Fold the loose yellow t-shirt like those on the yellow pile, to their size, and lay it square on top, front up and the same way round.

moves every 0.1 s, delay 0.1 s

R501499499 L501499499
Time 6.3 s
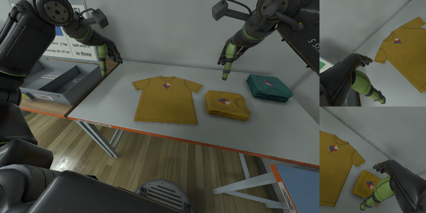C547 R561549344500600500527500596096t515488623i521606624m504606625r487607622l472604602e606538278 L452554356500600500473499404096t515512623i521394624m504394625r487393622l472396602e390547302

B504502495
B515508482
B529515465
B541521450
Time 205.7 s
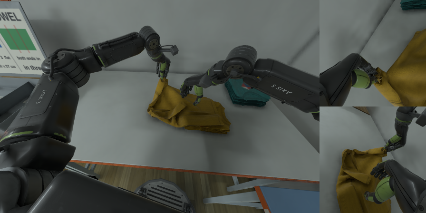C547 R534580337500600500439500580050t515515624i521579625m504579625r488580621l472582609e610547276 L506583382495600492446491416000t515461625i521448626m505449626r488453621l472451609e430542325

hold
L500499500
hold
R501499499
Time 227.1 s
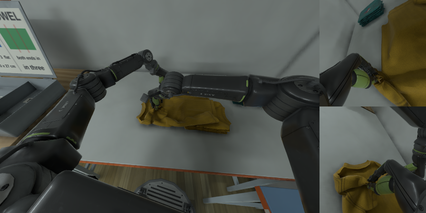C547 R495601344500600500444500583000t515538625i522549625m508551627r487547622l472549610e579543294 L509607388500600500403500476000t515460625i521448626m505449626r488453621l472451609e437560327

R500507506
R501508506
R501507505
R501506503
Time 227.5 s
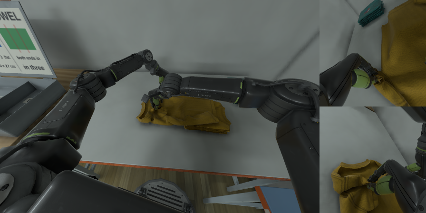C547 R495605347501600500444500583000t515538625i522549625m508551627r487547622l472549610e577545295 L509607388500600500403500476000t515460625i521448626m505449626r488453621l472451609e437560327

R500504502
hold
R501500499
R501499499
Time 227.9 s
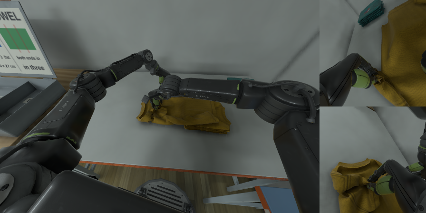C547 R495607348500600500444500583000t515538625i522549625m508551627r487547622l472549610e577547296 L509607388500600500403500476000t515460625i521448626m505449626r488453621l472451609e437560327

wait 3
R500499496
R500499493
R500499491
R500499492
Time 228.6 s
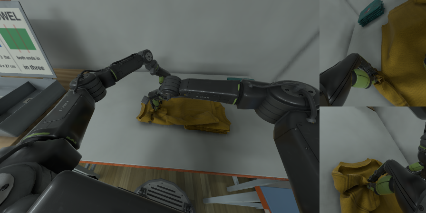C547 R495607347500600500444500583000t515538625i522549625m508551627r487547622l472549610e577547295 L509607388500600500403500476000t515460625i521448626m505449626r488453621l472451609e437560327

R500499495
hold
hold
hold
hold
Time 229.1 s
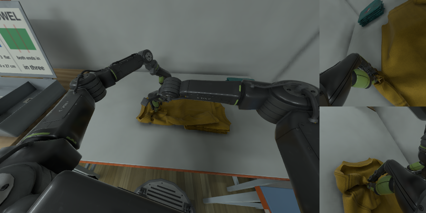C547 R495607345500600500444500583000t515538625i522549625m508551627r487547622l472549610e578546295 L509607388500600500403500476000t515460625i521448626m505449626r488453621l472451609e437560327

Rt504534483i496482491m497489494r500501500l500501500
Rt502519491i498497498m496497496r499508501l499507501
Rt500496498i499513501m496512499r499516501l498520501
Rt500484500i500518500m498517499r499524502l499521500
Rt501481501i499518500m499517500r500517500l500513499
Rt500485501i499513499r501509499l501506499
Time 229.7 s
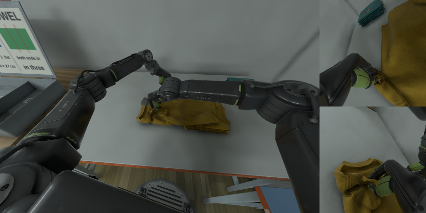C547 R495607345500600500444500583009t515536623i522559626m504560625r486562623l471565611e578546295 L509607388500600500403500476000t515460625i521448626m505449626r488453621l472451609e437560327

Rt500495500i499505500r501502498l501503499
Rm500501500
Rt500501500i500499500
hold
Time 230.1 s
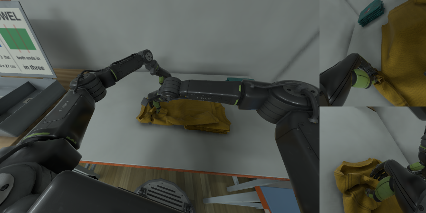C547 R495607345500600500444500583034t515523624i521571626m504571626r487571621l472572609e578546295 L509607388500600500403500476000t515460625i521448626m505449626r488453621l472451609e437560327

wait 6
R501498498
R501496498
R501495499
hold
hold
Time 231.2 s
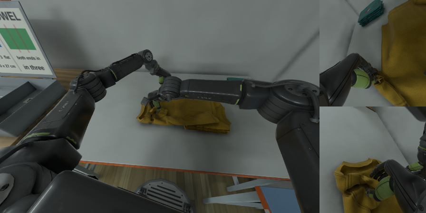C547 R495606345500600500444500583033t515523624i521570625m504571626r487571621l472572609e578546295 L509607388500600500403500476000t515460625i521448626m505449626r488453621l472451609e437560327

hold
R500494499
R500489498
R501485498
R502482499
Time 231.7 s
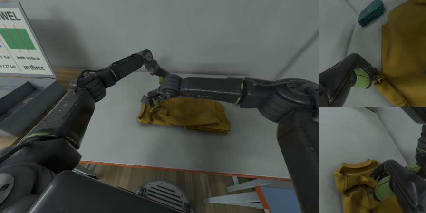C547 R495604345500600500444500583033t515523624i521570625m504571626r487571621l472572609e578545295 L509607388500600500403500476000t515460625i521448626m505449626r488453621l472451609e437560327

R503479499
R505478498
R507479497500501500500
R508481496500502500500
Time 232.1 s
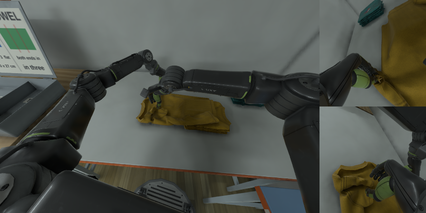C547 R496596345500600500444500583033t515523624i521570625m504571626r487571621l472572609e579540294 L509607388500600500403500476000t515460625i521448626m505449626r488453621l472451609e437560327

R508485496500502500500
R507490497500502500500
R504494498
hold
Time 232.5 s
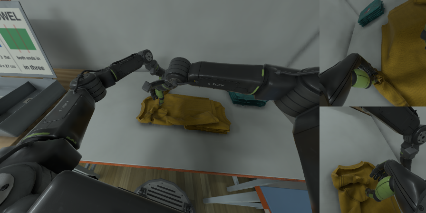C547 R499590344500600500447500585033t515523624i521570625m504571626r487571621l472572609e582537293 L509607388500600500403500476000t515460625i521448626m505449626r488453621l472451609e437560327

hold
hold
R507497497500502500500t500501500i500499500m500499500r500499500l500499500
R513494495500503500500
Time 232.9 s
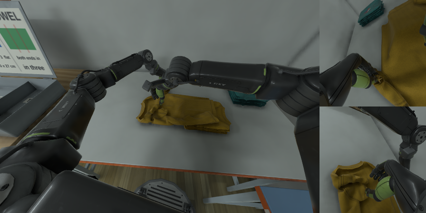C547 R499589344500600500447500585033t515523624i521570625m504571626r487571621l472572609e582536292 L509607388500600500403500476000t515460625i521448626m505449626r488453621l472451609e437560327

R521491494500505500500
R526490492500507500500
R529491492500507500500
R531491492500508500500
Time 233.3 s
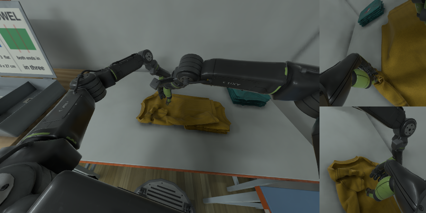C547 R509586341500600500454500589031t515524624i521569625m504570626r487570621l472572609e588534289 L509607388500600500403500476000t515460625i521448626m505449626r488453621l472451609e437560327

R532492492500508500500
R532494492500508500500
R533496493499508500500
R533497494499508500500
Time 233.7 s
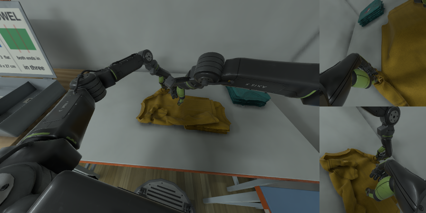C547 R522583338500600500465500594031t515524624i521569625m504570626r487570621l472572609e598532283 L509607388500600500403500476000t515460625i521448626m505449626r488453621l472451609e437560327

R532498494500508500500e520497483
R532500494500508500500
R532501495500508500500
R533503495500508499500
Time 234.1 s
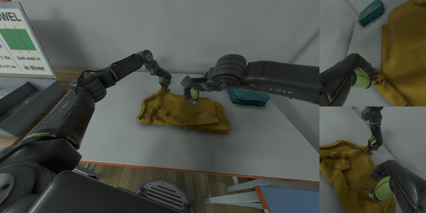C547 R536583336500600500477500597031t515524624i521569625m504570626r487570621l472572609e608532275 L509607388500600500403500476000t515460625i521448626m505449626r488453621l472451609e437560327

R533504495500508499500
R532504495500508500500
R530505495500507500500
R527506495500506500500
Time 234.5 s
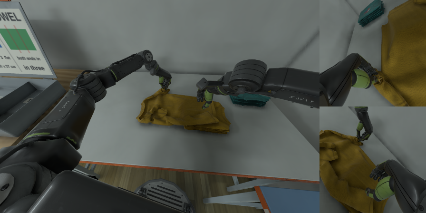C547 R550585334500600500489500599031t515524624i521569625m504570626r487570621l472572609e615534267 L509607388500600500403500476000t515460625i521448626m505449626r488453621l472451609e437560327

R522506496500505500500
R516504497500504500500
R508502498
hold
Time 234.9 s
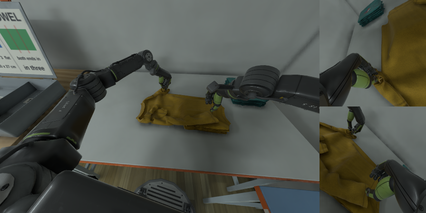C547 R559588333500600500496500600031t515524624i521569625m504570626r487570621l472572609e620537261 L509607389500600500403500476000t515460625i521448626m505449626r488453621l472451609e437560328

hold
hold
hold
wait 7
R500499498500503500500
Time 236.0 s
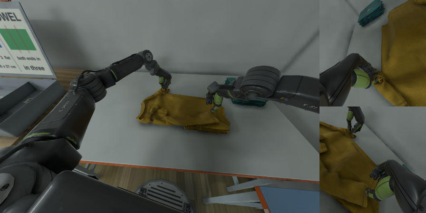C547 R559588333500600500496500600031t515524624i521569625m504570626r487570621l472572609e620537261 L509607388500600500403500476000t515460625i521448626m505449626r488453621l472451609e437560327

R501499497500507500500
R501499496500510499500
R502499494500513499500
R502499494500515500500
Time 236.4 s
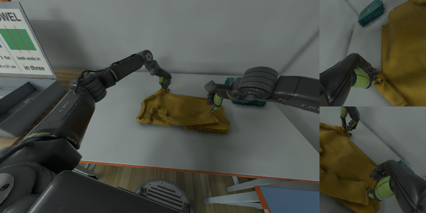C547 R560588332500600500507500600031t515524624i521569625m504570626r487570621l472572609e620536262 L509607388500600500403500476000t515460625i521448626m505449626r488453621l472451609e437560328

R502499494500516500500e494493506
R501500493500516500500
R501500494500515500500
R502501494500515499500
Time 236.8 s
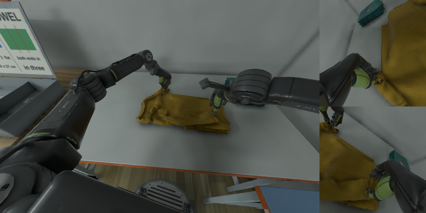C547 R560588330500600500531500595031t515524624i521569625m504570626r487570621l472572609e618534264 L509607388500600500403500476000t515460625i521448626m505449626r488453621l472451609e437560328

R502501494500515499500
R501501495500516500500
R501501495500515500500
R501502495500515500500
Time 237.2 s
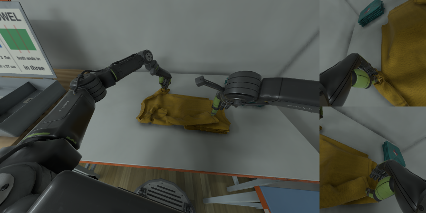C547 R561589328500600500552500585031t515524624i521569625m504570626r487570621l472572609e615533267 L509607389500600500403500476000t515460625i521448626m505449626r488453621l472451609e437560327

R501502494500515500500
R501502494500515499500
R501502495500515499500
R501503496500515500500
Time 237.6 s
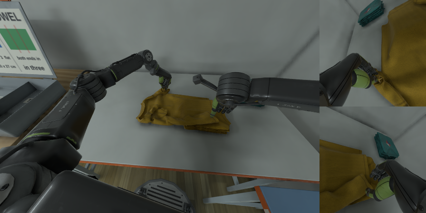C547 R562590326500600500570500571031t515524624i521569625m504570626r487570621l472572609e611533271 L509607388500600500403500476000t515460625i521448626m505449626r488453621l472451609e437560328

R501504496500514500500e491498508
R501506495500514500500e489494508
R501508495500514500500e488492508
R501514496500514500500e488492508
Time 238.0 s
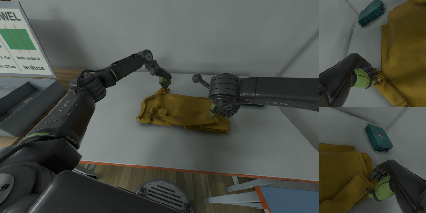C547 R562593324500600500584500554031t515524624i521569625m504570626r487570621l472572609e607532275 L509607388500600500403500476000t515460625i521448626m505449626r488453621l472451609e437560327

R501518497500512500500e487495509
R501516497500509499500
R500511497500507500500
R500506498500504500500
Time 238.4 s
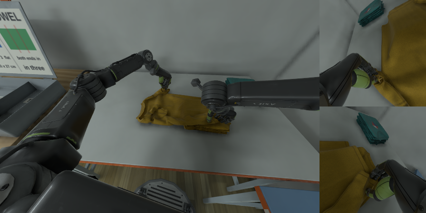C547 R563600323500600500592500540031t515524624i521569625m504570626r487570621l472572609e603530278 L509607388500600500403500476000t515460625i521448626m505449626r488453621l472451609e437560327

hold
hold
hold
hold
hold
Rt501501500
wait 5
Rt501505500i500495500m500495500r500496500l500495500
R501501499r500495500
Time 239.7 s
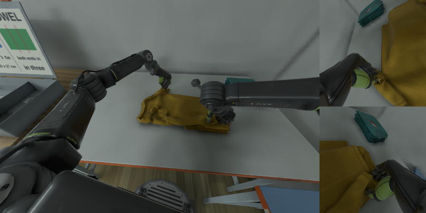C547 R563601323500600500593500538031t515524624i521569625m504570626r487570621l472572609e602530279 L509607389500600500403500476000t515460625i521448626m505449626r488453621l472451609e437560328

Ri500495500m500494500l500495500
Rt500505500i500494500m500494500r500495500l500495500
Rt500506500i500494500m500494500r500495500l500495500
Ri500493500m500494500r500495500l500495500
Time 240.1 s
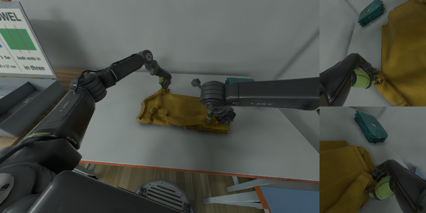C547 R563600323500600500593500538023t515526625i521565626m504562626r487564621l472565609e603530279 L509607389500600500403500476000t515460625i521448626m505449626r488453621l472451609e437560328

Rt500507499i500492499m500494499r500495500l500495500
Rt500508499i500492499m500494499r500495500l500495500
Ri500491499m500494499r500495500l500495500
Rt501506499m500495500r500495500l500495500
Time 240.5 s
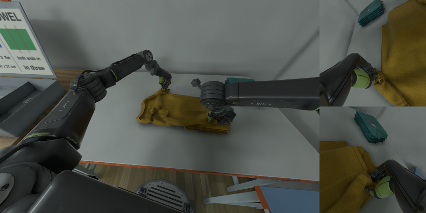C547 R563600323500600500593500537011t514531625i521559626m504555625r487558622l472559609e602530279 L509607389500600500403500476000t515460625i521448626m505449626r488453621l472451609e437560328

Rt500506500i500492499m500495500r500495500l500495500
Rt500506500i500498499m500495500r500495500l500495500
Rt500506500m500495500r500495500l500495500
Rt501508498i499494498m500498499r500494500l500496500
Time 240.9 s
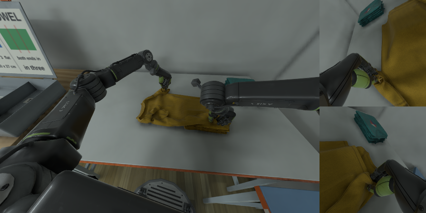C547 R563600323500600500593500537003t515535625i521555626m504551626r487552622l472553609e602530279 L509607389500600500403500476000t515460625i521448626m505449626r488453621l472451609e437560328

Rt502521492i499486495m501494496r500496500
Rt504532485i498479492m501491494
Rt505536482i498479491m501488494
hold
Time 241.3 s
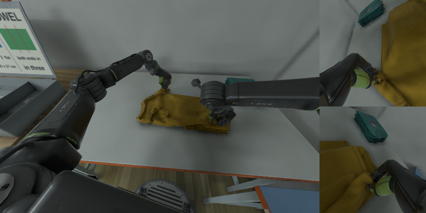C547 R563600323500600500593500538001t515537625i522552626m504553626r487547622l472549609e602530279 L509607389500600500403500476000t515460625i521448626m505449626r488453621l472451609e437560328

hold
Ri498480491
R500501498
R500499498
R500496498
R501494497
R501492497
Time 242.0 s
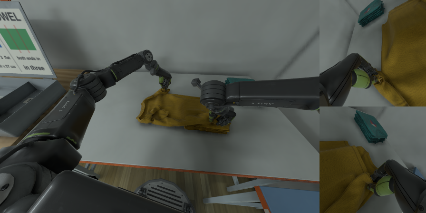C547 R563600323500600499593500538000t515536625i521551626m503552627r487547622l472549609e602530279 L509607388500600500403500476000t515460625i521448626m505449626r488453621l472451609e437560327

R501491498
R501491498e500490496
R501494498e499490497
hold
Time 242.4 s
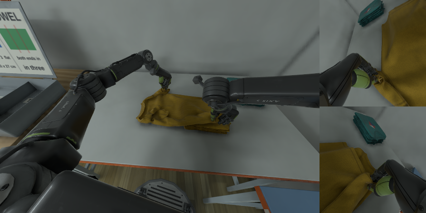C547 R563596322500600500593500538000t515536625i521551626m503552627r487547622l472549609e603527277 L509607388500600500403500476000t515460625i521448626m505449626r488453621l472451609e437560327

hold
hold
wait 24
R501499498500501500500
R502499496500503500500
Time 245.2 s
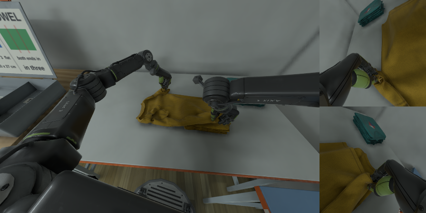C547 R563596322500600499593500538000t515536625i521551626m503552627r487547622l472549609e603526277 L509607388500600500403500476000t515460625i521448626m505449626r488453621l472451609e437560327

R502500495500504500500
R503500494500505500500
R503501493500505500500e500498499
R504501492501506500500e498494498
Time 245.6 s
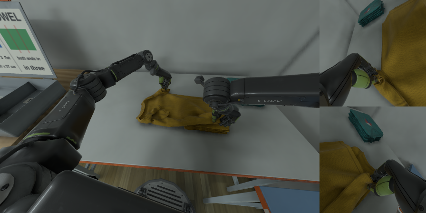C547 R564597320500600499595500532000t515536625i521551626m503553627r487547622l472549609e603527277 L509607388500600500403500476000t515460625i521448626m505449626r488453621l472451609e437560327

R504500492500506500500e498493498
R503500492500506500500e498494499
R503501493500506500500e499497500
R503501494500505500500
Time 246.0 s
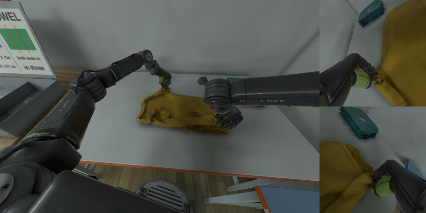C547 R566597317500600500597500523000t514536625i521551626m503553627r487547622l472549609e602524276 L509607388500600500403500476000t515460625i521448626m505449626r488453621l472451609e437560327

R503501494500504500500
R502500495500503500500 L500499499
hold
hold
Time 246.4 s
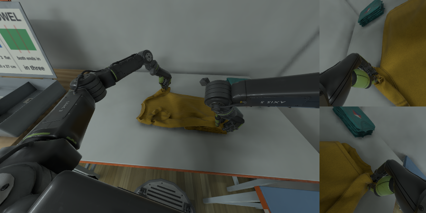C547 R567598315500600500598500518000t514536625i521551626m503553627r487547622l472549609e603524276 L509607389500600500403500476000t515460625i521448626m505449626r488453621l472451609e437560327

R500499499
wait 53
R502501498t504532485i498484492m501489494r500502500l500501500
R504502498t502515493i499497497m501500497r499510501l498507501
R505502499t501495499i499512501m501512499r500515501l499518501
R504501500t500487500i499516501m501512499r500517500l500520500
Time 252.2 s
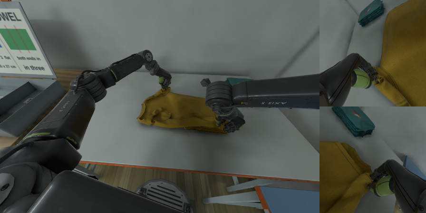C547 R568599315500600500598500518002t515537624i522553625m503555626r487552622l471553610e603524275 L509607389500600500403500476000t515460625i521448626m505449626r488453621l472451609e437560327

R504500500t500484501i499517500m501514500r501511499
R505500499i500511499m500510500r501508499
R505499499t500496500i500504499m500507499r500505500l501503500
R504499500t500501500m500502500r500504500
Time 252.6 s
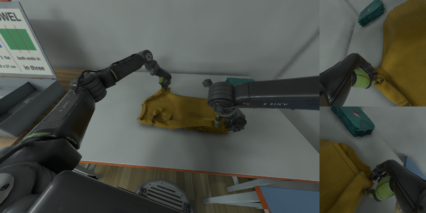C547 R570600315500600500598500518032t515523624i521570625m504570625r488567621l472571609e604525274 L509607389500600500403500476000t515460625i521448626m505449626r488453621l472451609e437560327

R504498500m500499500l500501500
R505498500t500501500
R504497500
R503496499
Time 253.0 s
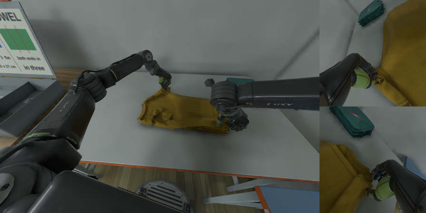C547 R572599316500600500598500518031t515524624i521570625m504570625r488570622l472572609e606525273 L509607389500600500403500476000t515460625i521448626m505449626r488453621l472451609e437560327

R502497499
hold
hold
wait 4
R500491499500499500500
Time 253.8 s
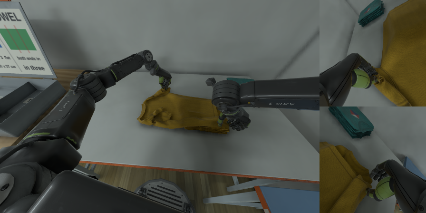C547 R572598316500600500598500518031t515524624i521570625m504570625r488570622l472572609e606524273 L509607389500600500403500476000t515460625i521448626m505449626r488453621l472451609e437560327

R501484500500497500500
R502480502500495500500
R502480504500493500500
R501483507500490500500
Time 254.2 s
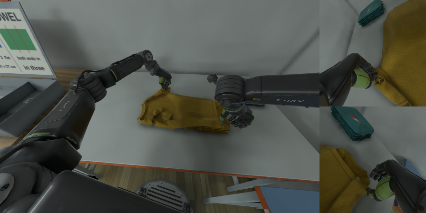C547 R573593316500600500598500522031t515524624i521570625m504570625r488570622l472572609e607522270 L509607389500600500403500476000t515460625i521448626m505449626r488453621l472451609e437560327

R500487511500488500500
R500490515500486500500
R500491518500485500500
R500492520500484500500
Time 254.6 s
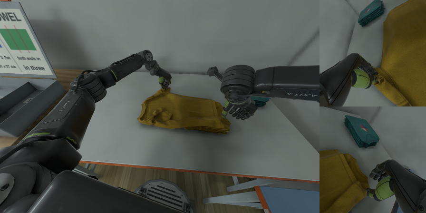C547 R573587321500600499592500539031t515524624i521570625m504570625r488570622l472572609e609520268 L509607389500600500403500476000t515460625i521448626m505449626r488453621l472451609e437560328

R499494522501484500500
R499495523501484500500
R499496524500483500500
R499497524500483500500
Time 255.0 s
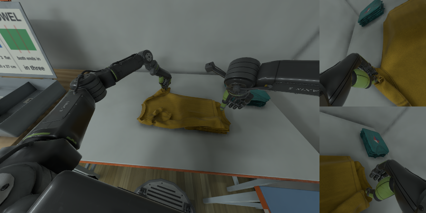C547 R573585331500600500580500560031t515524624i521570625m504570625r488570622l472572609e609521267 L509607389500600500403500476000t515460625i521448626m505449626r488453621l472451609e437560328

R499498523500484500500e499503502
R499500523501485500500e499503503
R498501523501485500500
R498502524500485501500
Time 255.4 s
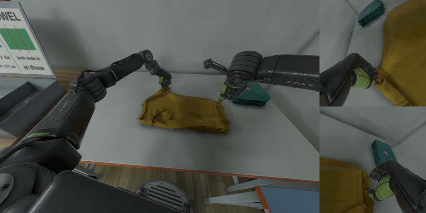C547 R573584342500600499563500578031t515524624i521570625m504570625r488570622l472572609e609522268 L509607388500600500403500476000t515460625i521448626m505449626r488453621l472451609e437560327

R498504525500485501500
R498505526501485500500
R498507526501485500500
R498507525501486500500
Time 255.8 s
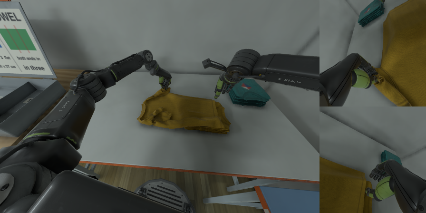C547 R572586353500600499544501590031t515524624i521570625m504570625r488570622l472572609e608526271 L509607388500600500403500476000t515460625i521448626m505449626r488453621l472451609e437560327

R498507523501487500500
R498506518500489500500
R499504513500492501500
R499501507
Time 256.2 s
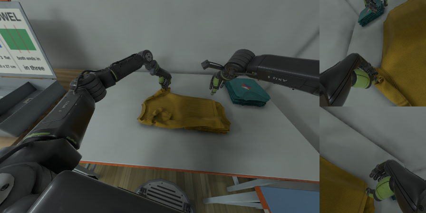C547 R571590363501600499525501597031t515524624i521570625m504570625r488570622l472572609e606531276 L509607388500600500403500476000t515460625i521448626m505449626r488453621l472451609e437560327

R499500501501499500500
hold
hold
R502502501t500504500i500496500m500496500r500496500l500496500
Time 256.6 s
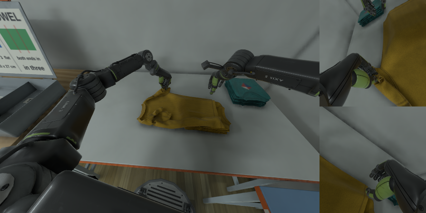C547 R571591365500600500522500598031t515524624i521570625m504570625r488570622l472572609e606532276 L509607388500600500403500476000t515460625i521448626m505449626r488453621l472451609e437560327

R504506504500499500500t501508498i500496499m500498499
R505511505499498500500t500503500i500496500m500496500
R505513506t501509498i500496499m500498499
R505515506499499500500t500498501i500500501m500498501
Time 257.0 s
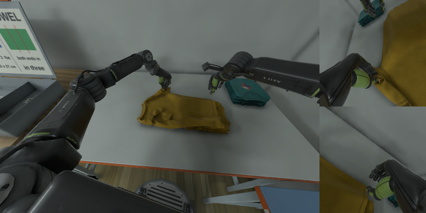C547 R573593367500600499520501598022t515530623i521566625m504567625r488566622l472568609e605534277 L509607388500600500403500476000t515460625i521448626m505449626r488453621l472451609e437560327

R505517505t500506499i500497500m500499500
R504518502500499500500t499496501i500502501m500501501
R503518500i500501500m500501500
R502517499m500501500
